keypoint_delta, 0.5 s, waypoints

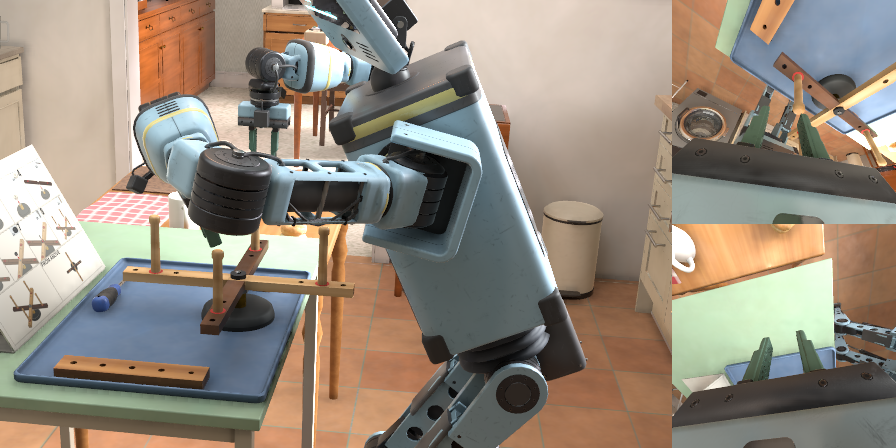R -144 543 2093, -1 100 0, 99 1 -11, 35. L -189 522 1494, 32 94 11, -32 0 95, 40. Base. Camera 759, 1 32 95, 100 -4 0

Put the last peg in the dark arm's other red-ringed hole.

R500500500 L471504411502499499502499499 B500500500
